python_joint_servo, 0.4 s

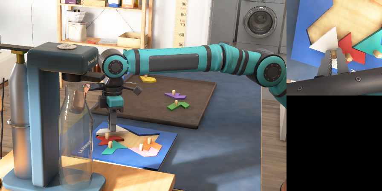R joints -26 44 48 0 89 -4, 956 435 42, 0 0 -100, -49 87 0, 12. Camera 612 1732 633, 17 -93 -33, -98 -20 4
arm.servo_j([-0.454, 0.761, 0.831, -0.004, 1.546, -0.063])
arm.gripper.move(0.012)

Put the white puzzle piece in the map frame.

arm.servo_j([-0.453, 0.759, 0.851, -0.004, 1.527, -0.063])
arm.gripper.move(0.000)
